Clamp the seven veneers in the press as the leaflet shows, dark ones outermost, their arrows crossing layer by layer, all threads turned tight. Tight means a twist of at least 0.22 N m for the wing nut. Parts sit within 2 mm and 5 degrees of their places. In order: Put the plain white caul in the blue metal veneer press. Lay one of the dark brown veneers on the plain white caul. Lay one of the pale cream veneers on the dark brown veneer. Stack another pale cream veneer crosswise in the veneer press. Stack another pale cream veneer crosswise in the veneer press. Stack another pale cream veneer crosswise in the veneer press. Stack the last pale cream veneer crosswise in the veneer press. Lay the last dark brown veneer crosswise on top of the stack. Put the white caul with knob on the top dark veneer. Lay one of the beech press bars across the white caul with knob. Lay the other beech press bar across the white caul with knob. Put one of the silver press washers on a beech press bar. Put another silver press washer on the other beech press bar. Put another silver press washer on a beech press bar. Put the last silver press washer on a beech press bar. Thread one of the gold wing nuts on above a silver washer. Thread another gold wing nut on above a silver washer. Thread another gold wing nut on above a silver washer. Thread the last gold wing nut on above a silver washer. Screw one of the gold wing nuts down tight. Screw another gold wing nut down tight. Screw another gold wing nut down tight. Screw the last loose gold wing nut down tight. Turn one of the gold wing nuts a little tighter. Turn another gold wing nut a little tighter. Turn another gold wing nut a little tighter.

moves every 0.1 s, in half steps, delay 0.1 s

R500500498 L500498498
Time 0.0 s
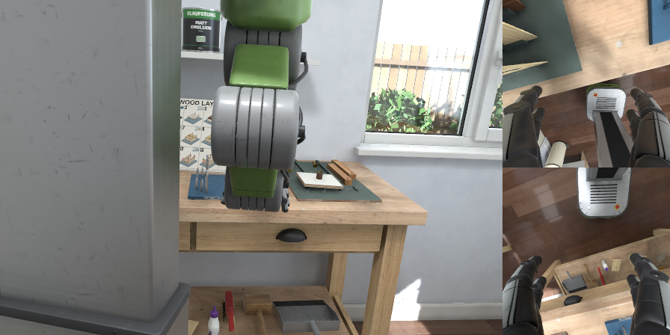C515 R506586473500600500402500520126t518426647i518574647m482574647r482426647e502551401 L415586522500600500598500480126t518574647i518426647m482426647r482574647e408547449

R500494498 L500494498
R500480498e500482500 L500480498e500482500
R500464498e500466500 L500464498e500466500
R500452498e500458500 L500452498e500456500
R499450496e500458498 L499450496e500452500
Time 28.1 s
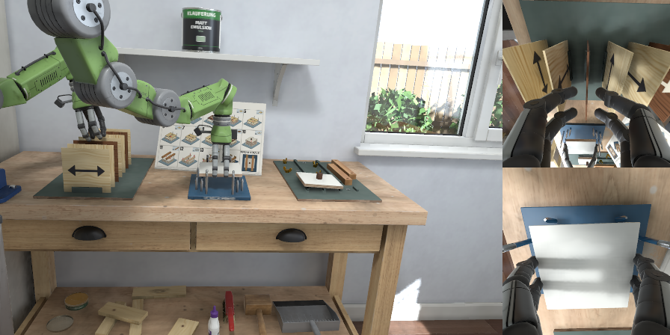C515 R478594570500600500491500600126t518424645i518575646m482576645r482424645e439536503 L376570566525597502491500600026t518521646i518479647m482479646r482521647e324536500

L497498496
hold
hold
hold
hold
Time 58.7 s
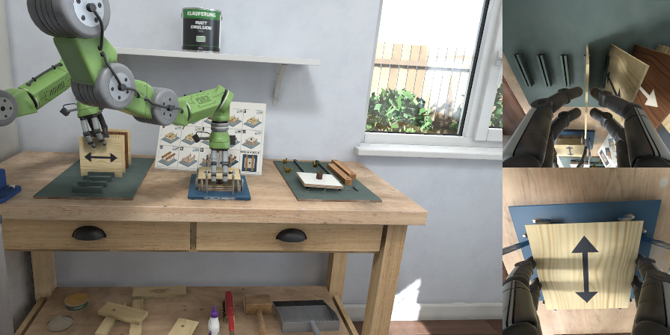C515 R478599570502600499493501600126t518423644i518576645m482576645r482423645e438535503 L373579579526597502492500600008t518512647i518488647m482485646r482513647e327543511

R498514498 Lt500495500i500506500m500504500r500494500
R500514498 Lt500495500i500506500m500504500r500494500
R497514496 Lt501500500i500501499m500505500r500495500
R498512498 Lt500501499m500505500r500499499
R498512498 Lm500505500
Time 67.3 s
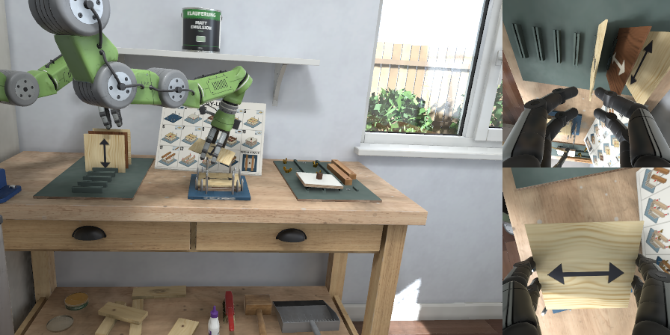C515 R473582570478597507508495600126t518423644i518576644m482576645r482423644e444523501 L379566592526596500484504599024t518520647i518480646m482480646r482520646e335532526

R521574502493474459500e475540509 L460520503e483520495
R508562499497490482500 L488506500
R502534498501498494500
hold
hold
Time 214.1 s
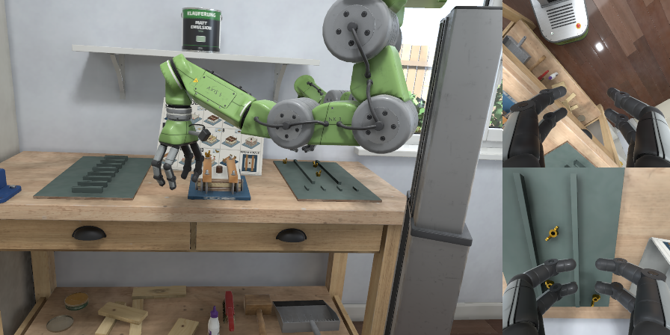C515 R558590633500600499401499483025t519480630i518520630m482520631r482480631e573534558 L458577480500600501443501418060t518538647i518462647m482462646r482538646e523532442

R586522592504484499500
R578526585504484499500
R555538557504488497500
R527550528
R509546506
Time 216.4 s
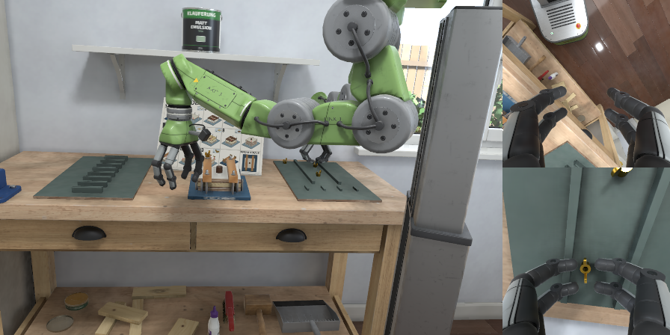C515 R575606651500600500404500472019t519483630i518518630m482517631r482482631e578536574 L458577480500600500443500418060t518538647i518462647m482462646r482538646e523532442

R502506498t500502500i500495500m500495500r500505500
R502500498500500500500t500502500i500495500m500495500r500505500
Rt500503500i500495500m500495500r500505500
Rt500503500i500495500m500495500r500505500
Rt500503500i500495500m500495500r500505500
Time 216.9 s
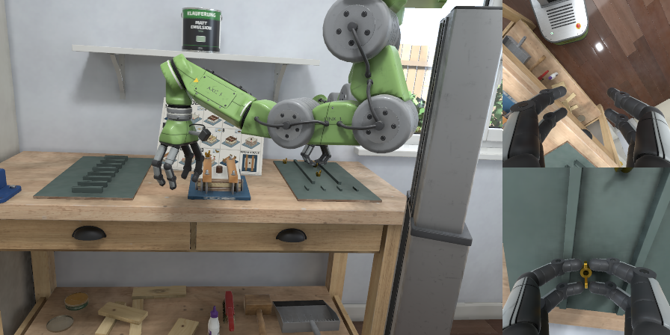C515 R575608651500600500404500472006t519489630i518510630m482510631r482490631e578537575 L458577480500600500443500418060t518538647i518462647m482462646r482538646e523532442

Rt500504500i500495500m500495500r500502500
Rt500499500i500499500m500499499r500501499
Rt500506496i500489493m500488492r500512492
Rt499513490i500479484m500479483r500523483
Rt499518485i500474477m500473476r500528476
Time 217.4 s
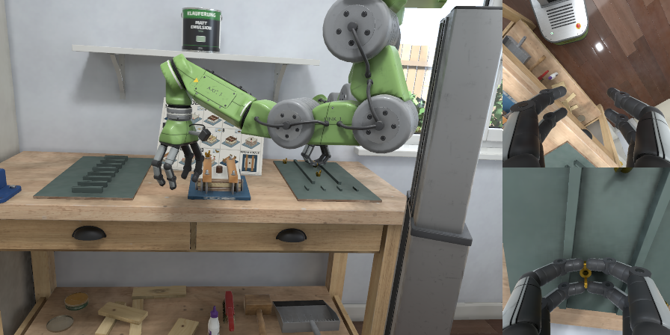C515 R575608651500600500404500472000t519491630i518506630m482507630r482492630e578537574 L458577480500600500443500418060t518538647i518462647m482462646r482538646e523532442

R500494498t500517486m500473477r500528477
R500480498t501517487
R499464496
R496446489
R485434474
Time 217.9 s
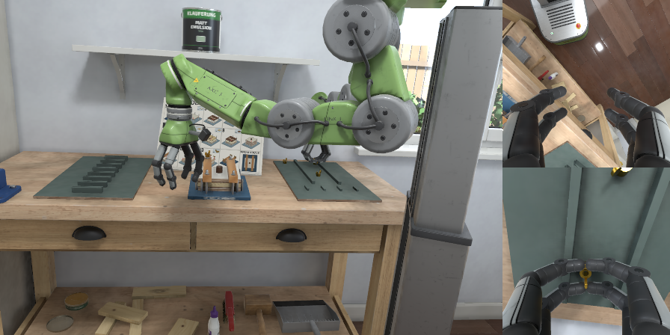C515 R574605651500600500404500472000t519492630i518507630m482507630r482492630e578536574 L458577480500600500443500418060t518538647i518462647m482462646r482538646e523532442

R458444447
R432462419
R422472406
R422476404
R420478405e485504430
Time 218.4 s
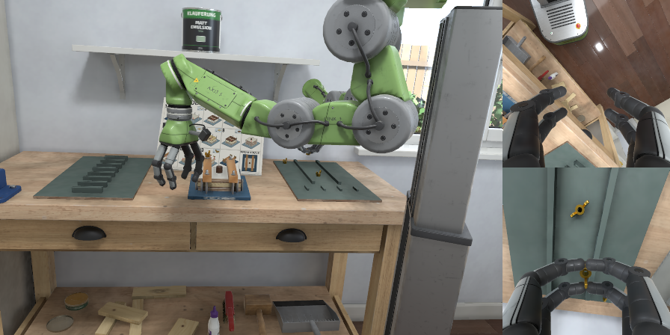C515 R559591633500600501404500472000t519492630i518507630m482507630r482492630e573535554 L458577480500600500443500418060t518538647i518462647m482462646r482538646e523532442

R418478407
R411478414
R403478424
R398478429
R398478431
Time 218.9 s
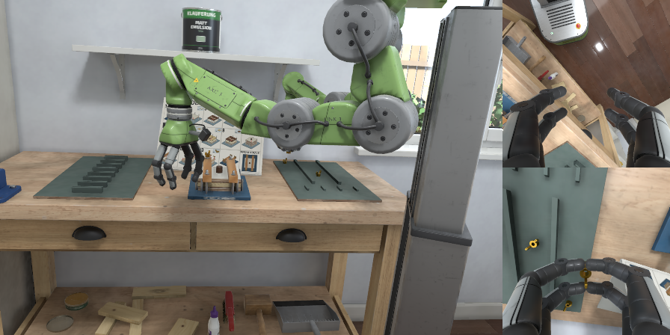C515 R535585610500600501404500472000t519492630i518507630m482507630r482492630e569533541 L458577480500600500443500418060t518538647i518462647m482462646r482538646e523532442

R403478424
R409478415
R415480410
R414482408
R414488408
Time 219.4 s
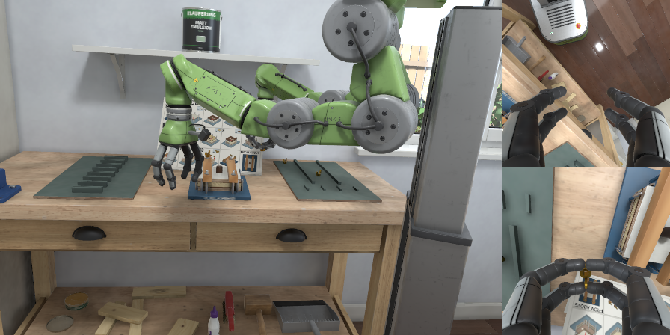C515 R510580588500600501404500472000t519492630i518507630m482507630r482492630e564532536 L458577480500600500443500418060t518538647i518462647m482462646r482538646e523532442

R414494408
R416498405
R421498400
R428498395
R432500394
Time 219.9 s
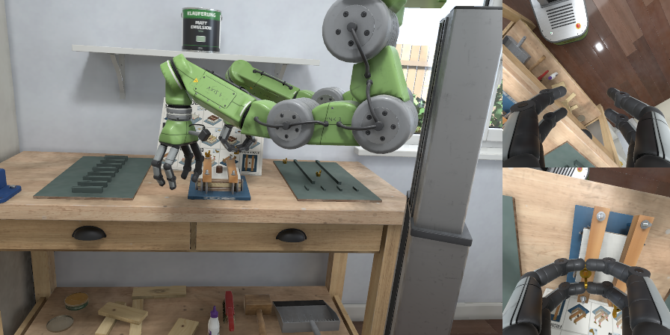C515 R487578563500600501404501472000t519492630i518507630m482507630r482492630e556530531 L458577480500600500443500418060t518538647i518462647m482462646r482538646e523532442

R439504401
R450508416
R470522448
R489532482
R499528496
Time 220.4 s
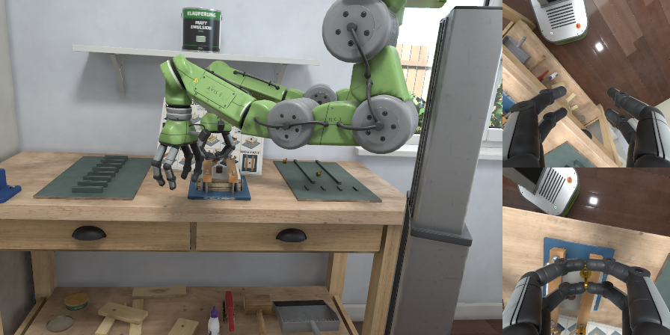C515 R475582542500600501404501472000t519492630i518507630m482507630r482492630e550530527 L458577479500600501443500418060t518538647i518462647m482462646r482538646e523532442

R504518499
R504510499
hold
hold
hold
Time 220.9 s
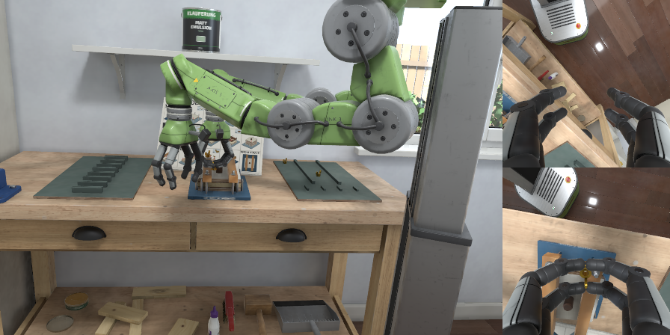C515 R475586542500600500404500472000t519492630i518507630m482507630r482492630e550531527 L458577480500600501443501418060t518538647i518462647m482462646r482538646e523532442

hold
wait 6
R502500500
hold
hold
hold
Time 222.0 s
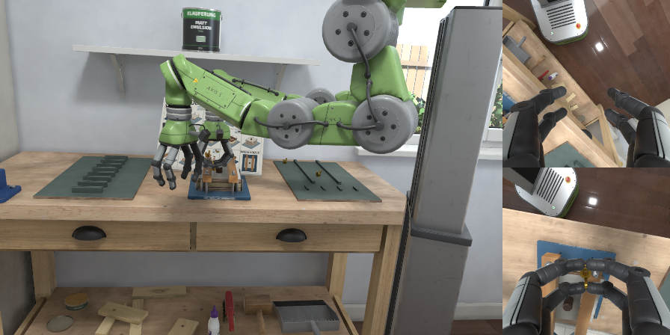C515 R475586542500600500404500472000t519492630i518507630m482507630r482492630e550532527 L458577480500600501443500418060t518538647i518462647m482462646r482538646e523532442

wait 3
R500498502
R496498503
R495500505
R493500505
R491498506
R492498503
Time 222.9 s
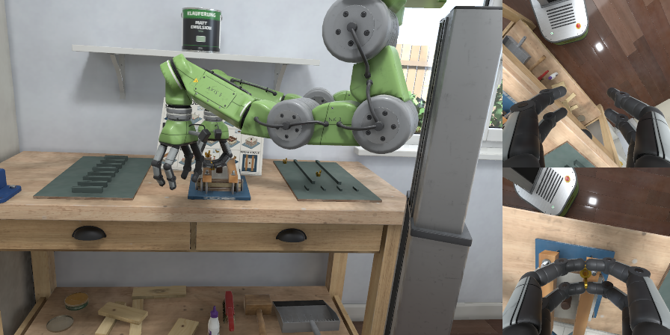C515 R473586544500600500404500472000t519492630i518507630m482507630r482492630e548531528 L458577480500600501443500418060t518538647i518462647m482462646r482538646e523532442

R492500503
R493500505
R493500505
R493500505
R494502503
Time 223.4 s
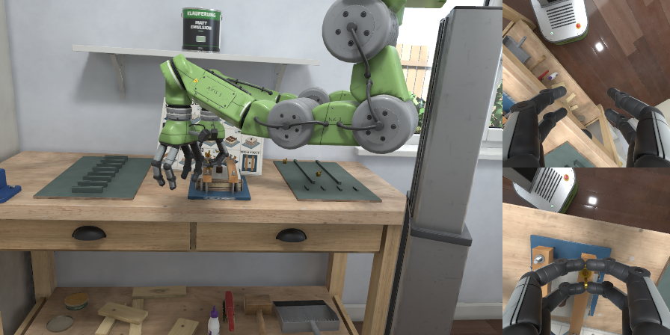C515 R470587545500600500404500472000t519492630i518507630m482507630r482492630e545531529 L458577480500600501443500418060t518538647i518462647m482462646r482538646e523532442

R498504502
R502506500
R504504499
R504506499
R502508500
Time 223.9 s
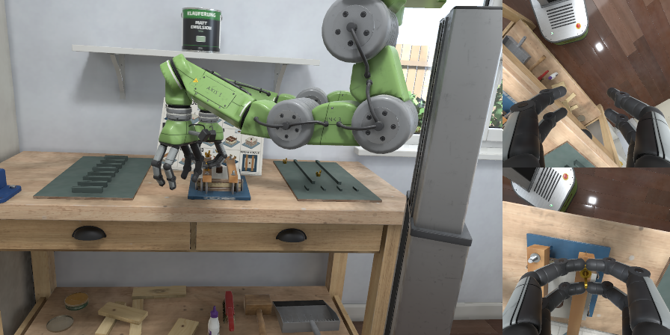C515 R469588545500600500404500472000t519492630i518507630m482507630r482492630e545532529 L458577480500600501443501418060t518538647i518462647m482462646r482538646e523532442

R502506500500514500500
R502502500500554500500
R502500500500588500500
R502500500500602500500
R502500500500606500500
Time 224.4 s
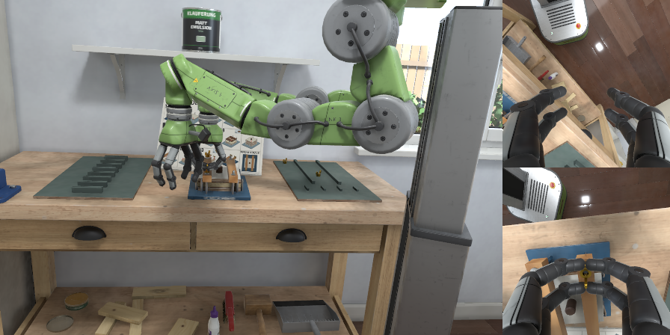C515 R469589545500600500400500509000t519492630i518507630m482507630r482492630e545530529 L458577480500600501443501418060t518538647i518462647m482462646r482538646e523532442

R502500500500606500500
R502500500500592500500
R502500500500552500500
R500500500
hold
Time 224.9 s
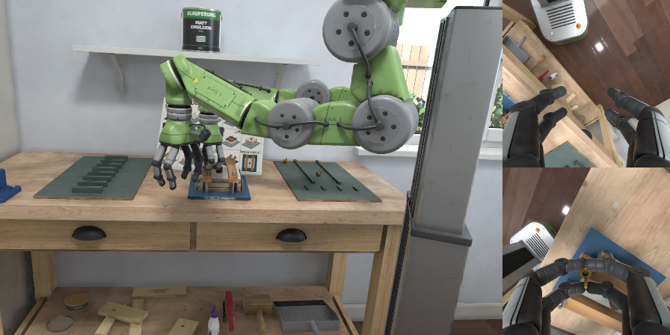C515 R470589545500600500439500579000t519492630i518507630m482507630r482492630e545526529 L458577480500600501443501418060t518538647i518462647m482462646r482538646e523532442

hold
R500500500500500500500t499511492i500481486m500481486r500520486
R500494500500502500500t500503498i500495497m500495497r500506497
R505468503500500500500t500499500i500501500m500501500r500500501
R515440514500496500500t500498500r500499500
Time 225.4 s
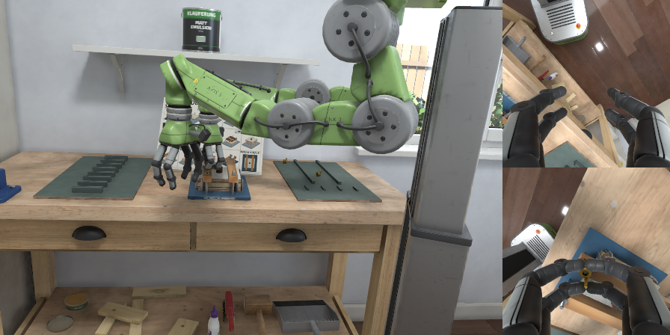C515 R470589545501600500440500580000t519491630i518507630m482507631r482492631e545526529 L458577480500600501443501418060t518538647i518462647m482462646r482538646e523532442

R545442547500494502500i500502500m500502500r500498500
R579474575500494500500t500494500i500508500m500508500r500494499
R594492591500492498500t500489501i500512500m500512500r500489499
R596500594500492498500t500492501i500511501r500491500
R594502595500492498500
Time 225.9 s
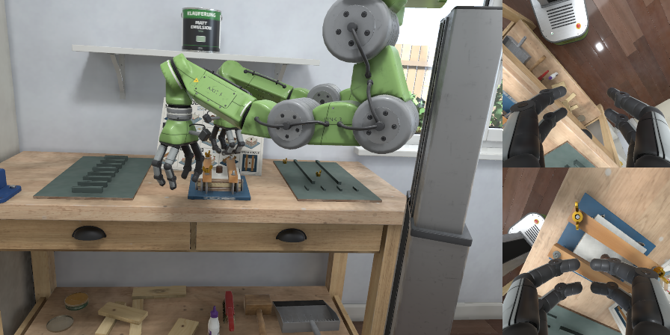C515 R486579563499600500436499577017t519483630i518515630m482515630r482484630e555528532 L458576480500600501443501418060t518538647i518462647m482462646r482538646e523532442

R592502593500492498500t500499500
R592504591502492498500i500501500r500499500
R594508591502492498500r500499500
R596514592502492498500
R596518592502492498500
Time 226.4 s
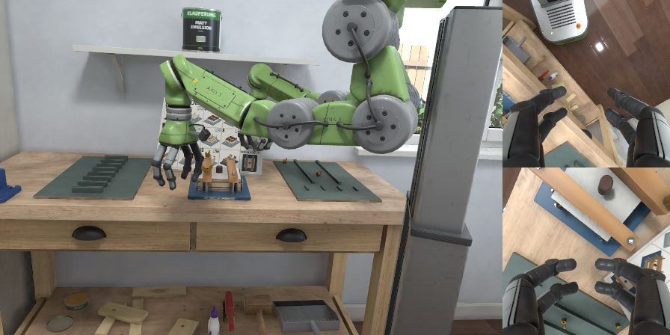C515 R510581589499600499431500572024t519480631i518520631m482519630r482480631e565533536 L458577480500600501443501418060t518538647i518462647m482462646r482538646e523532442

R597522586502492498500
R601524577502492500500
R611524561502492500500
R620526545502492498500
R626524532502492498500
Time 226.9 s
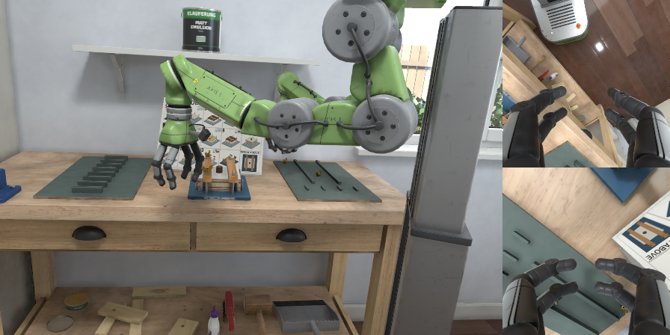C515 R537587610499600499426500567024t519480631i518520631m482519630r482480631e570537541 L458577480500600501443501418060t518538647i518462647m482462646r482538646e523532442

R628524522502492500500
R627528518502492498500
R617532516502492498500
R579546510502494498500
R540556505
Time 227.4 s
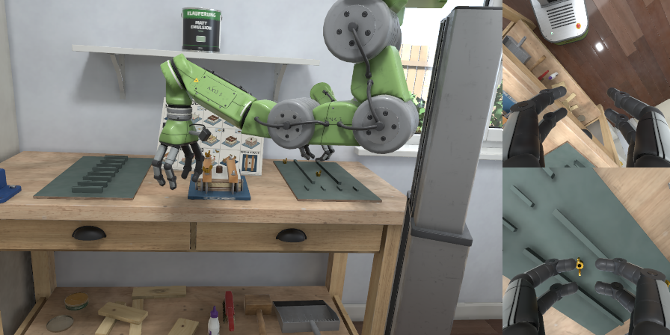C515 R569596616499600500422499563024t519480631i518520631m482519630r482480631e578543541 L458576480500600501443501418060t518538647i518462647m482462646r482538646e523532442

R514548501
R506530497
R503514495
hold
hold
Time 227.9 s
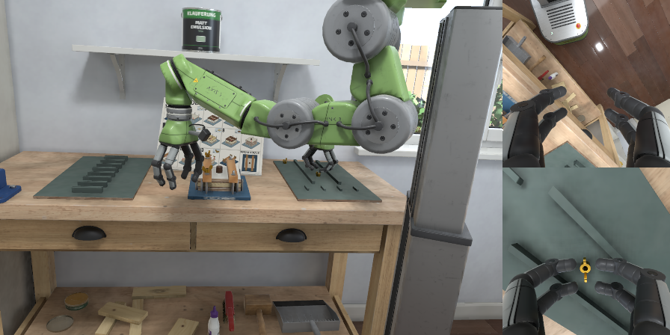C515 R572605617500600500422500562024t519480631i518520631m482519630r482480631e579547540 L458577480500600500443500418060t518538647i518462647m482462646r482538646e523532442

hold
hold
R502506498500498500500t500505500i500495500m500495500r500505500
R501514496500496500500
R501516496i500495500r500505500
R502514498t499503500i500495500m500495500r500505500
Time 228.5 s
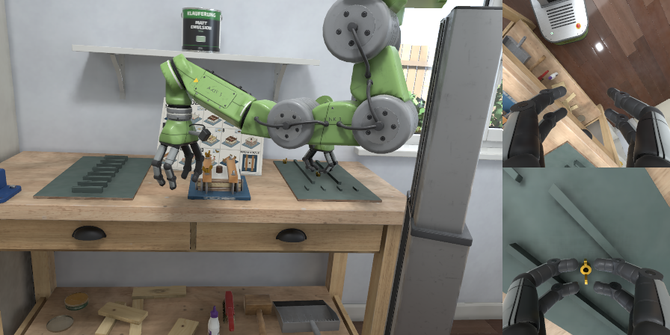C515 R573607617500600500420500561016t519484631i518516631m482516630r482484631e579549540 L458577480500600500443500418060t518538647i518462647m482462646r482538646e523532442

R502508498i500495500m500495500r500505500
Rt500503500i500495500m500495500r500505500
Rt500504500i500495500m500495500r500505500
Rt500504500i500495500m500495500r500505500
Rt500504500i500495500m500495500r500505500
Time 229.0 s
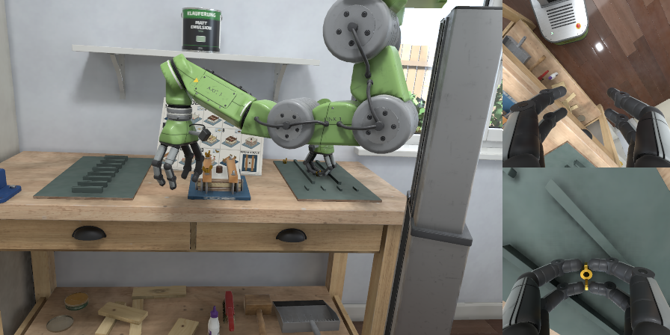C515 R573609617500600500420500560006t518488631i518510631m482510630r482490631e579549540 L458577480500600500443500418060t518538647i518462647m482462646r482538646e523532442

Rt500504500i500495500m500501500r500500499
Rt500503497i500494496m500494496r500507495
Rt500510492i500483487m500483487r500518487
Rt500516486i500475477m500474479r500526479
Rt500517486i500474477m500473478r500527478
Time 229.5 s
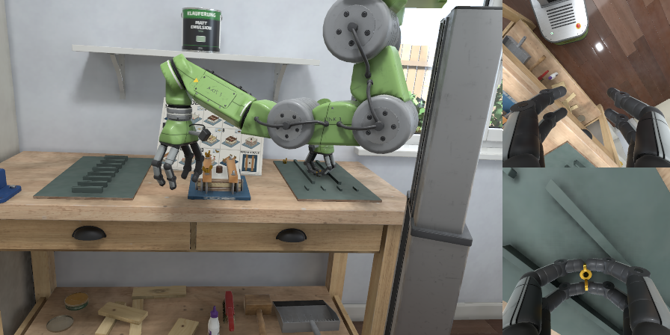C515 R573609617500600500420500561000t518491630i518506630m482508630r482492630e579549540 L458577480500600500443500418060t518538647i518462647m482462646r482538646e523532442

R502496498
R502484498
R500466498
R491446497
R477434494
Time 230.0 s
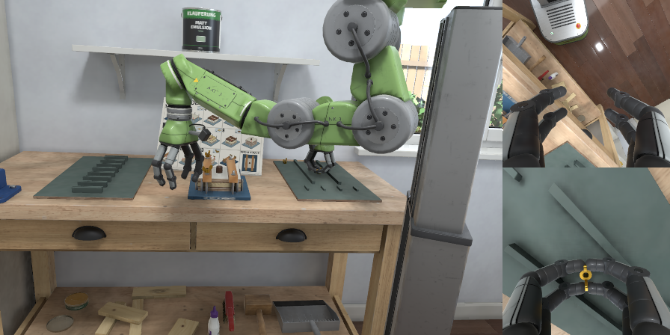C515 R573606617500600500420500561000t518492630i518507630m482507630r482492630e579548540 L458577480500600500443500418060t518538647i518462647m482462646r482538646e523532442

R441440488
R405454483
R389464479
R384468478
R382468477e470482514
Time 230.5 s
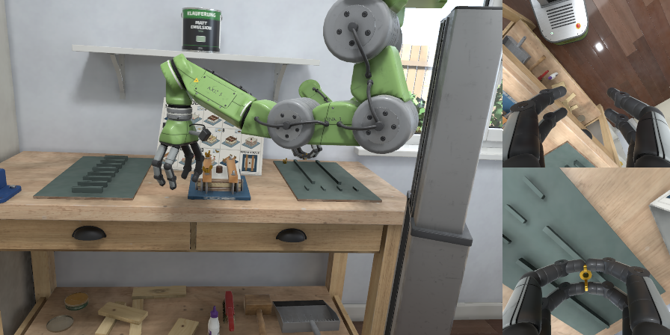C515 R551591613501600501420500561000t518492630i518507630m482507630r482492630e573539541 L458577480500600500443500418060t518538647i518462647m482462646r482538646e523532442

R383466472
R386468466
R389468461
R390470455
R390472451
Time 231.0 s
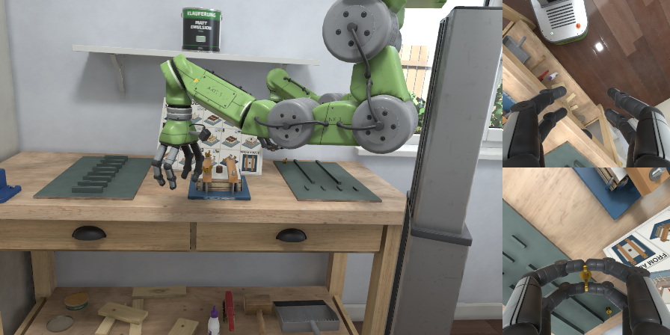C515 R519582604501600500420500561000t518492630i518507630m482507630r482492630e563533543 L458577480500600500443500418060t518538647i518462647m482462646r482538646e523532442

R389480449
R391486451
R404500454
R424512463
R458524479
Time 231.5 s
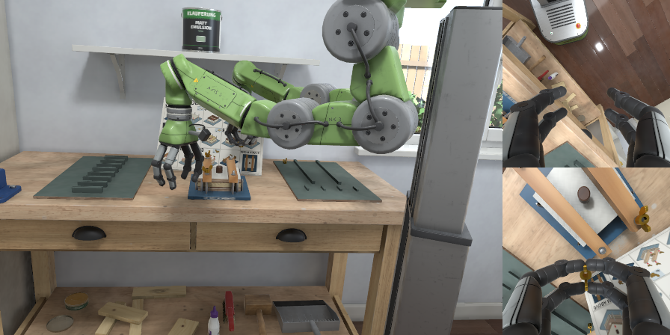C515 R493579592501600500420501561000t518492630i518507630m482507630r482492630e552529544 L458577480500600500443500418060t518538647i518462647m482462646r482538646e523532442

R486532492
R502528498
R504518499
R502508500t501517487i500473476
hold
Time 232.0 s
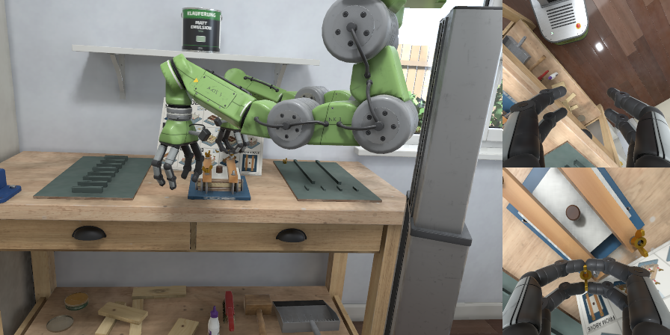C515 R487587590500600500420500561000t518492630i518507630m482507630r482492630e549532544 L458576480500600501443500418060t518538647i518462647m482462646r482538646e523532442

hold
hold
hold
hold
hold
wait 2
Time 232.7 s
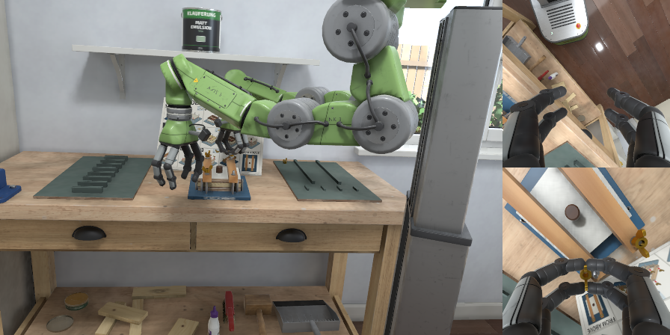C515 R487587590500600500420500561000t520492629i518507630m482507630r482492630e549532544 L458577480500600501443500418060t518538647i518462647m482462646r482538646e523532442

R502498500
R501498504t499516488m500473477
R499500508
R500500510
R500498510
R500498510
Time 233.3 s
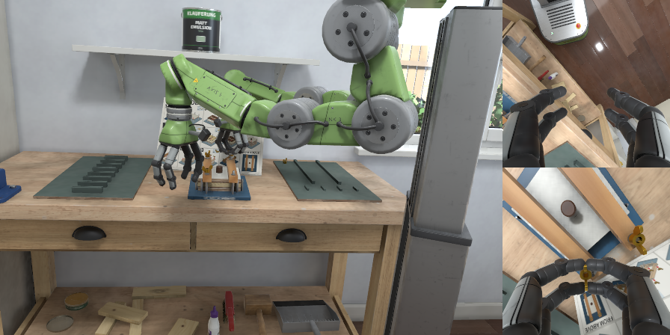C515 R487587592500600500420500560000t519492630i518507630m482507630r482492630e548531545 L458577480500600501443500418060t518538647i518462647m482462646r482538646e523532442

R502498510
R502498510
R499500508
R499502506
R500504502
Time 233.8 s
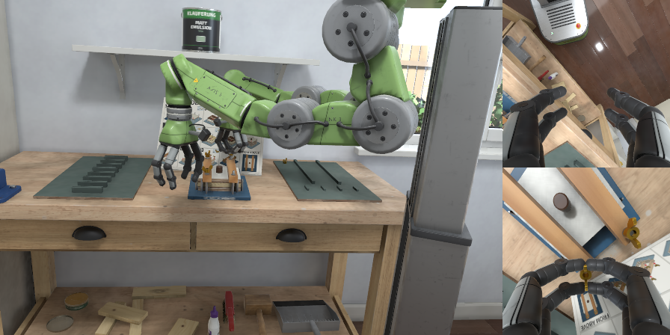C515 R486588595500600500420500561000t519492630i518507630m482507630r482492630e547531548 L458577480500600501443500418060t518538647i518462647m482462646r482538646e523532442

R502502500
R502502498
R502504498
R502506498
R502508498
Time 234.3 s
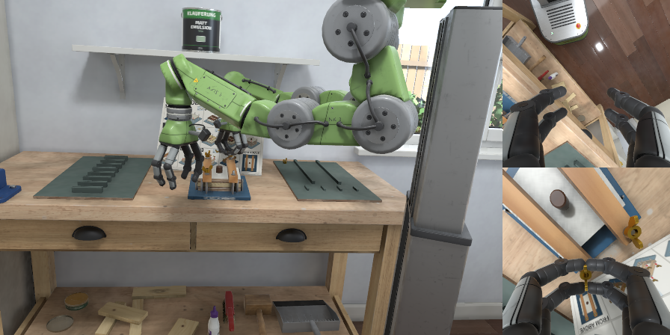C515 R486589595500600500420500561000t519492630i518507630m482507630r482492630e547532548 L458577480500600501443500418060t518538647i518462647m482462646r482538646e523532442

R502506498500524500500
R502502498500566500500
R502500498500596500500
R502500498500604500500
R502500500500606500500
